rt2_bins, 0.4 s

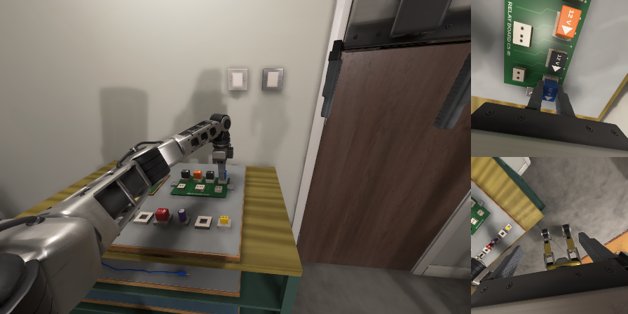R 403 15 368, 0 0 -100, 0 -100 0, 110. L 566 412 65, 0 0 -100, 88 47 0, 23. Base. Camera 117 51 404, 76 50 -42, 55 -83 0

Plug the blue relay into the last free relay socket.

0 128 128 128 128 128 128 0 128 128 107 128 128 128 255 128 128 128
